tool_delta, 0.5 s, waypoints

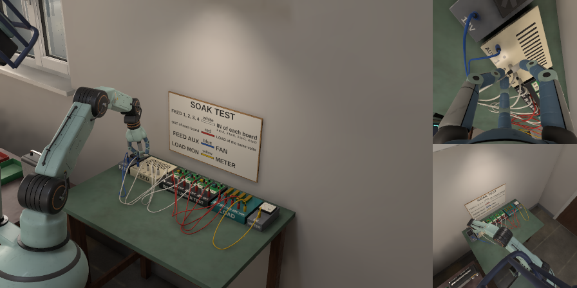R -322 1011 1881, 14 99 7, 98 -13 -13, 22, tips 0 -9 147, 33 19 152, -9 4 147. Base. Camera 1131, 1 45 89, 100 -3 0

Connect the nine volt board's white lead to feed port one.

R491496482483530499485t500502498i491495498m503498498 B500500500
